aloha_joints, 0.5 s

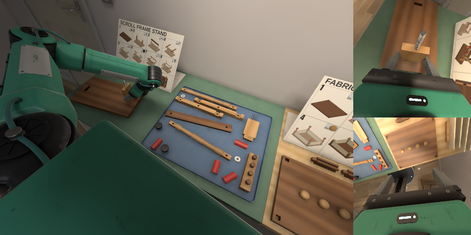R joints 115 65 -92 119 -71 103 -125, 462 -319 388, 0 0 -100, 0 -100 0, 110. L joints 84 71 -115 106 -126 100 -31, 442 584 80, -21 69 -70, 96 29 0, 67. Torso joints 670. Base. Head 37 53. Camera 114 45 653, 48 36 -80, 60 -80 0
[1.468, 1.243, -2.003, 1.843, -2.201, 1.750, -0.537, 0.61, 2.009, 1.138, -1.608, 2.070, -1.232, 1.795, -2.175, 1.00, 0.670, 0.000, 0.000, 0.000, 0.639, 0.921]

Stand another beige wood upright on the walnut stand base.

[1.521, 1.237, -1.958, 1.912, -2.157, 1.831, -0.556, 0.61, 2.010, 1.139, -1.608, 2.071, -1.232, 1.795, -2.174, 1.00, 0.670, 0.000, 0.000, 0.000, 0.636, 0.921]
